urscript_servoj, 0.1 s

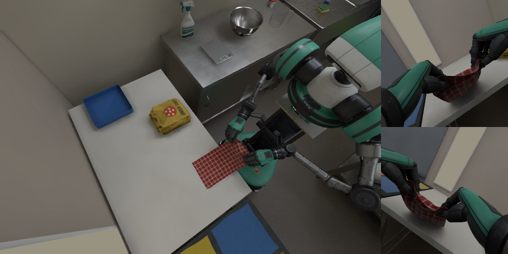R joints -23 26 -15 130 6 -21 21, 407 -90 954, 54 37 -76, 76 18 63, 0, tips 14 40 126, 21 53 126, 4 52 126, -13 47 122, -27 49 109. L joints 46 52 -93 128 -39 -58 107, 408 22 953, 55 -35 -76, -76 15 -63, 0, tips 15 -43 126, 21 -56 127, 3 -50 127, -13 -47 122, -28 -49 110. Torso joints 345. Base. Camera 853 76 1916, -27 -34 -90, -84 54 5
servoj([-0.3956, 0.4523, -0.2688, 2.2754, 0.1119, -0.3746, 0.3635]) # right
rq_move(255) # right
set_thumb([0.014, 0.040, 0.126]) # right
set_index([0.021, 0.053, 0.126]) # right
set_middle([0.004, 0.052, 0.126]) # right
set_ring([-0.013, 0.047, 0.122]) # right
set_little([-0.027, 0.049, 0.109]) # right
servoj([0.8086, 0.8990, -1.6303, 2.2257, -0.6854, -1.0153, 1.8697]) # left
rq_move(255) # left
set_thumb([0.015, -0.043, 0.126]) # left
set_index([0.021, -0.056, 0.127]) # left
set_middle([0.003, -0.050, 0.127]) # left
set_ring([-0.013, -0.047, 0.122]) # left
set_little([-0.028, -0.049, 0.110]) # left
set_torso([0.345])
set_base([0.000, 0.000, 0.0000])

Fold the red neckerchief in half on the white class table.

servoj([-0.3375, 0.4755, -0.2704, 2.3365, 0.1583, -0.5621, 0.3871]) # right
set_thumb([0.018, 0.068, 0.114]) # right
set_index([0.020, 0.035, 0.119]) # right
set_middle([0.005, 0.044, 0.122]) # right
set_ring([-0.013, 0.046, 0.122]) # right
servoj([0.8750, 0.9120, -1.6122, 2.2853, -0.4840, -1.0299, 1.7714]) # left
set_thumb([0.017, -0.071, 0.114]) # left
set_index([0.020, -0.038, 0.120]) # left
set_middle([0.004, -0.041, 0.122]) # left
set_little([-0.027, -0.050, 0.110]) # left
